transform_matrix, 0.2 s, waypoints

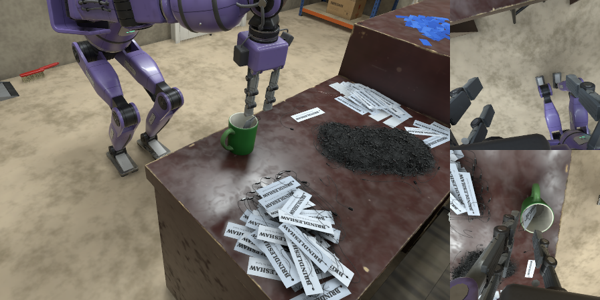R 831 -43 174, -4 5 -100, -97 25 5, 31. L 537 194 257, 0 0 -100, 0 -100 0, 128. Camera 1286 -564 591, -55 53 -65, 65 76 6
right matrix: -0.247 -0.968 -0.040 0.831 -0.968 0.245 0.048 -0.043 -0.037 0.051 -0.998 0.174; gripper: 0.031
left matrix: 1.000 0.001 -0.004 0.537 0.001 -1.000 -0.001 0.194 -0.004 0.001 -1.000 0.257; gripper: 0.128

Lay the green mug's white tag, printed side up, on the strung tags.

right matrix: -0.233 -0.972 -0.033 0.835 -0.972 0.231 0.050 -0.040 -0.041 0.043 -0.998 0.144
left matrix: 1.000 -0.001 0.000 0.537 -0.001 -1.000 0.000 0.194 0.000 0.000 -1.000 0.256
